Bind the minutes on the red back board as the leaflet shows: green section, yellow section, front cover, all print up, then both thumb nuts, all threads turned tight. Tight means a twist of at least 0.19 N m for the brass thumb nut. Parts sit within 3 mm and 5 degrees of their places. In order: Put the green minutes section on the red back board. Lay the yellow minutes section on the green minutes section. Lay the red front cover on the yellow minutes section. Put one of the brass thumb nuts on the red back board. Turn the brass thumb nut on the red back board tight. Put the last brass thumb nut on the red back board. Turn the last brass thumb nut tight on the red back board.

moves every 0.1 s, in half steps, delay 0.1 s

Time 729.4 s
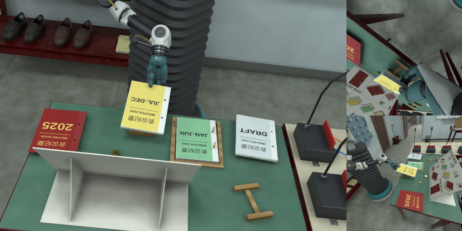C542 R507724533494499400500600499004t516540623i523559625m506559624r490543556l478541551e460692636

R588488471494498500500
R594498468493498498500
R595508470493498498500
R593520471
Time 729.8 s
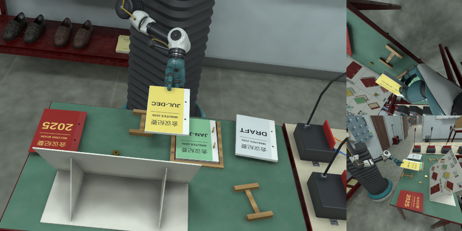C542 R526723526495496400501600496004t516540623i523559625m506559624r490543556l478541551e482701635

R589530472494500500500
R583538472493500498500
R577544474
R563542481496498498500
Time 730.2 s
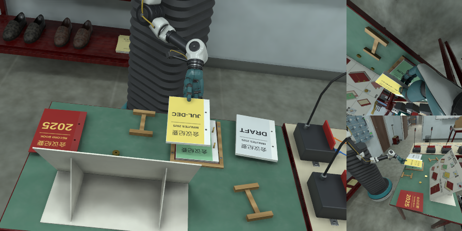C542 R543730520494493400502600493004t516540623i523559625m506559624r490543556l478541551e503703631

R543534489
R522522495
R509510498
Rt504538475
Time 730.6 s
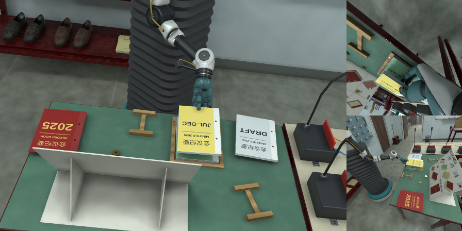C542 R549735518495492400503600492004t516540623i523559625m506559624r490543556l478541551e509702629

R500500503
hold
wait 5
R498498501
hold
